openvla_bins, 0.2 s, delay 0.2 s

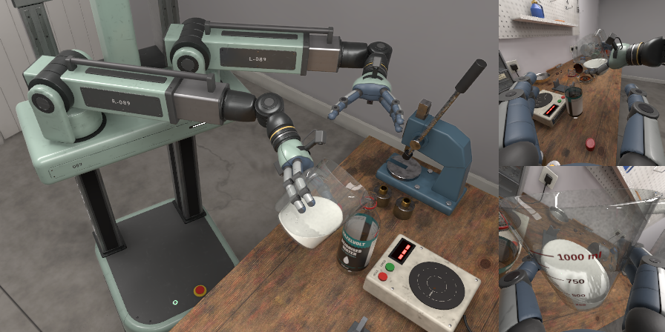R 136 77 908, 37 81 -46, -59 -18 -79, 107, tips 0 -66 146, 12 59 147, -12 58 147. L 262 -107 1060, -29 72 -63, -95 -16 26, 126, tips 0 75 145, 12 -74 147, -12 -74 147. Camera 954, 0 -71 -70

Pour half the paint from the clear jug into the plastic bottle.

128 128 128 128 128 127 187 128 128 128 128 128 128 128 128 128 128 128 128 128 128 128 255 128 128 128 128 128 128 128 128 128
